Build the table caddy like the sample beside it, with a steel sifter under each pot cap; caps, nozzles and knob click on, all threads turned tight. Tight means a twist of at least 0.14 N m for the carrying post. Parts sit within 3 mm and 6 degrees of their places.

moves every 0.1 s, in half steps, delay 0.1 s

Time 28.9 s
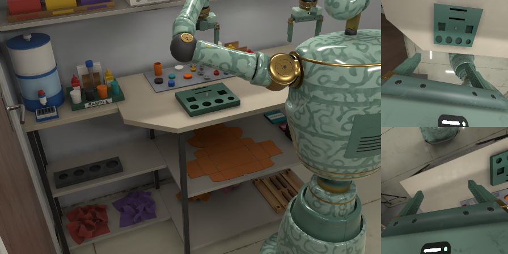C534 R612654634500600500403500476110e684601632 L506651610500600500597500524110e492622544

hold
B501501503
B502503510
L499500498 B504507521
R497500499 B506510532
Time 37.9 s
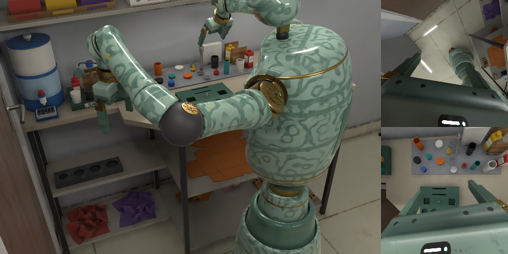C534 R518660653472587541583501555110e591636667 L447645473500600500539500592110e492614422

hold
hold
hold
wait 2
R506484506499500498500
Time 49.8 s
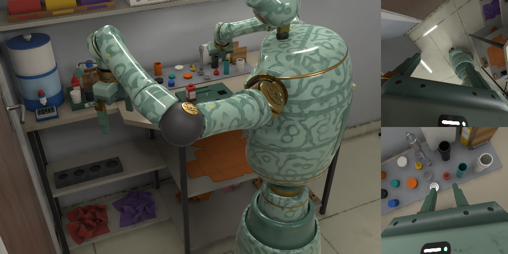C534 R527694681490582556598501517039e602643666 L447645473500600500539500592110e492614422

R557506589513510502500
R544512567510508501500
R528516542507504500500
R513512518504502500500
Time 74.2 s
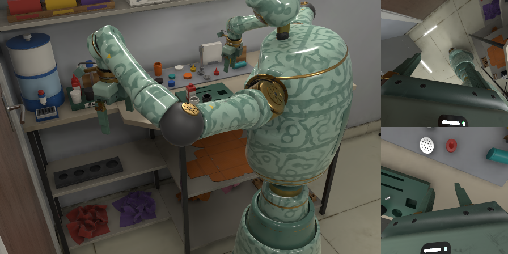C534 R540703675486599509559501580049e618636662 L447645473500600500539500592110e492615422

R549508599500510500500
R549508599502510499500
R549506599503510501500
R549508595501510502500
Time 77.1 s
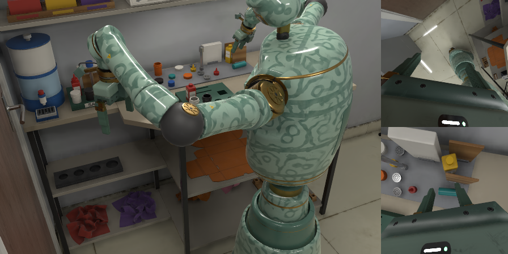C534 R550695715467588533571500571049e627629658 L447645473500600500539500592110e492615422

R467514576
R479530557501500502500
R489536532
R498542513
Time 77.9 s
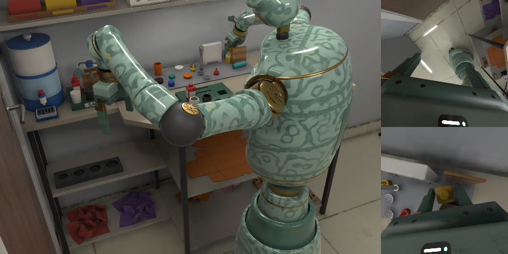C534 R542705731464586535570500571049e614640663 L447645473500600500539500592110e492615422

R502508499
hold
R500500500
hold
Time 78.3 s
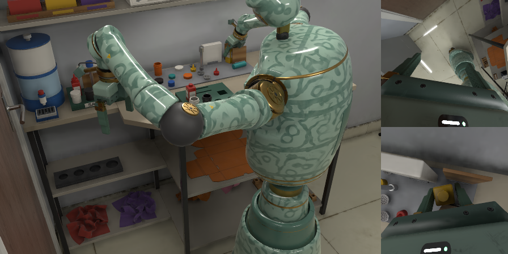C534 R543708731464586535570500571049e613641663 L447645473500600500539500592110e492615422

R500500500500500500484
hold
R502498499
hold
R502488499
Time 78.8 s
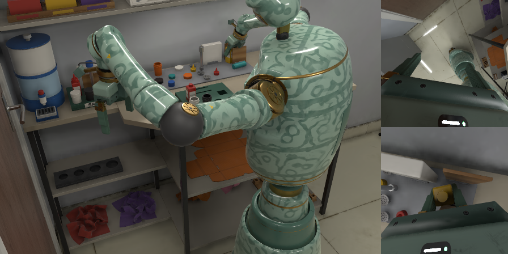C534 R542708731464587535570500571035e613641663 L447645473500600500539500592110e492615422

R500468500
R497448499
R493438493
R483448480500502500500
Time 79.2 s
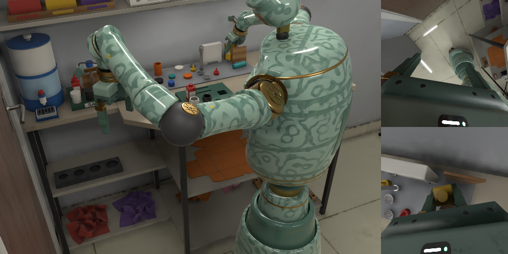C534 R542703731464586535570500571035e614639663 L447645473500600500539500592110e492615422

R470470462500504500500
R465488451500510500500
R474498446502520499500
R485500446502530499500
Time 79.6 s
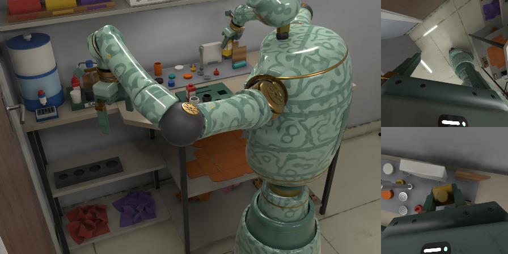C534 R537695724465586537573500569035e615638663 L447645473500600500539500592110e492615422

R494500445500536500500
R497500445500540500500
R497500445500540500500
R496500444500540500500
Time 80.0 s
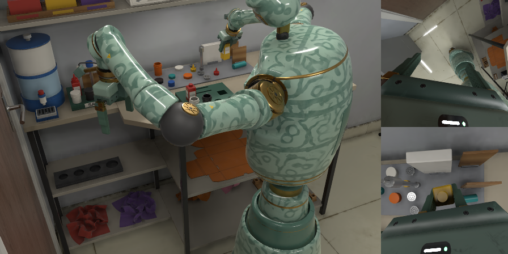C534 R535695713476586544587500549035e616637663 L447645473500600500539500592110e492615422

R496500444500540500500
R499500444502538499500
R499500444502538499500
R498500443502540499500
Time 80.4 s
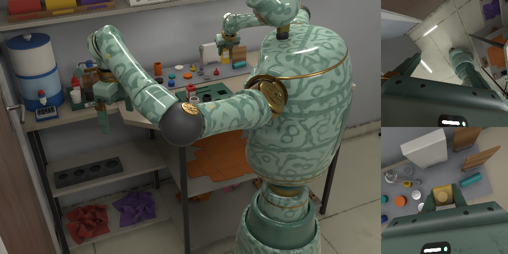C534 R535696701489586549597500523035e613640664 L447645473500600500539500592110e492615422

R495500442500540500500
R495500442500540500500e460514508
R498500443500538500500
R497500441500538500500
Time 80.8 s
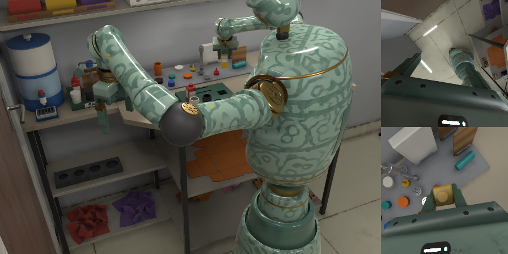C534 R534696689503586550600500494035e605644665 L447645473500600500539500592110e492615422

R497502441500540500500
R497502441500540500500
R497502441500540500500
R498500440500540500500
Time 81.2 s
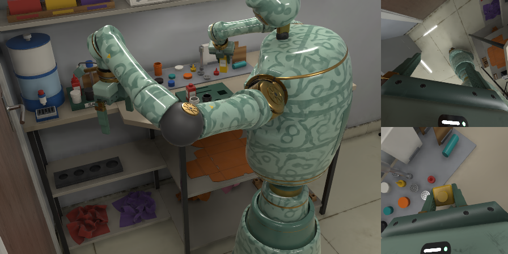C534 R534696676516587547594500467035e596646666 L447645473500600500539500592110e492615422

R497500438500540500500
R497502438500540500500e449474501
R497502438500540500500e448462499
R497500438500540500500e449458496
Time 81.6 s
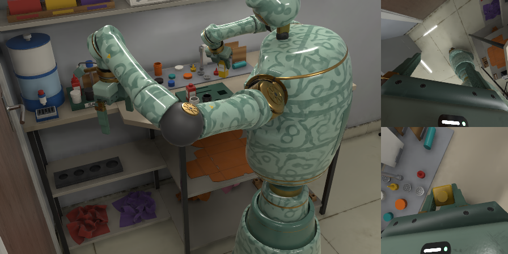C534 R533697663529587541581500442035e585644666 L447645473500600500539500592110e492615422

R497500438500540500500e449460494
R497500438500540500500
R496500439500540500500
R497500441498538501500
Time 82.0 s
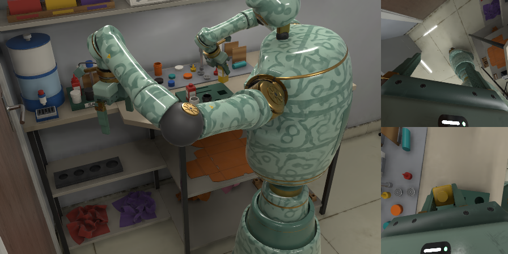C534 R532697650540586532562501421035e575636665 L447645473500600500539500592110e492615422

R497502445498536501500
R497508457500528500500
R498518473500516500500
R499520487500508500500
